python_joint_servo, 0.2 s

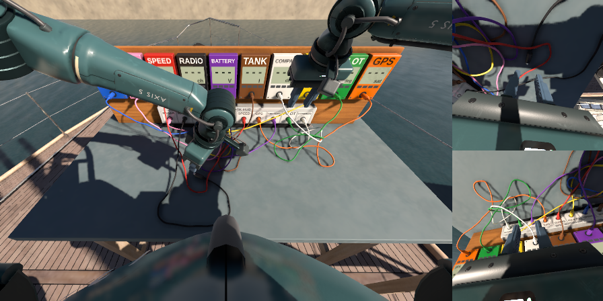R joints 121 45 -107 103 -84 79 -123, 510 -197 214, 34 0 -94, -1 100 0, 31. L joints 114 13 -118 108 -84 82 -27, 410 82 80, 17 33 -93, -90 44 -1, 31. Torso joints 360. Base. Head 0 46. Camera 110 0 439, 70 0 -72, 0 -100 0
right.servo_j([2.109, 0.782, -1.868, 1.805, -1.474, 1.383, -2.154])
right.gripper.move(0.031)
left.servo_j([1.995, 0.227, -2.054, 1.893, -1.463, 1.433, -0.473])
left.gripper.move(0.031)
torso.move(0.360)
base.move(0.000, 0.000, 0.000)
head.move(-0.001, 0.801)

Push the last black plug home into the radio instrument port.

right.servo_j([2.108, 0.784, -1.868, 1.804, -1.474, 1.382, -2.156])
left.servo_j([1.972, 0.133, -2.096, 1.862, -1.498, 1.466, -0.413])
